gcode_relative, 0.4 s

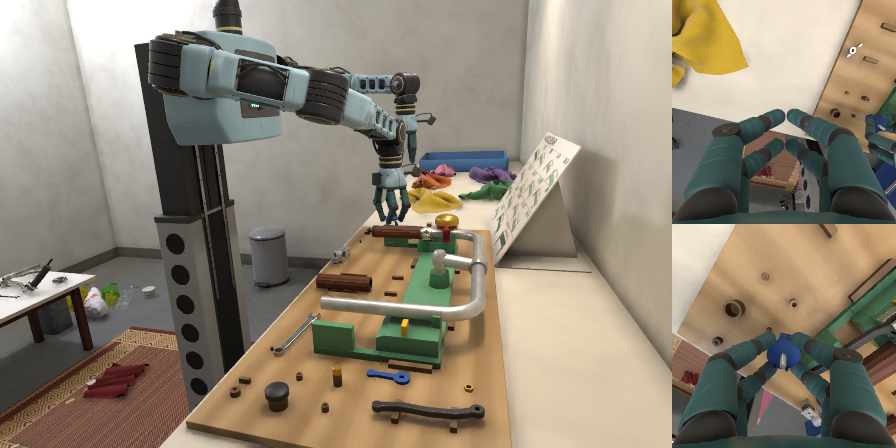R 398 138 79, 0 0 -100, 67 -74 0, 15, tips 19 -16 130, 19 15 130, -19 15 131, -19 -16 131. L 404 369 204, 0 0 -100, 25 -97 0, 1, tips 19 10 130, 19 -6 128, -19 -7 128, -19 9 128. Base. Camera 597 -934 364, -30 92 -26, 95 30 -6

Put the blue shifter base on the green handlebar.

T1 G91 G1 X-4.6 Y-53.1 Z52.6 A-0.3 B1.3 C-13.2 S0.2
T2 G91 G1 X0.0 Y0.0 Z0.0 A0.0 B0.0 C0.0 S0.0
T2 M100 (thumb) 0.0 -28.6 -18.8
T2 M100 (index) 0.0 38.2 -32.3
T2 M100 (middle) 0.0 38.0 -31.2
T2 M100 (ring) 0.0 -38.2 -31.2
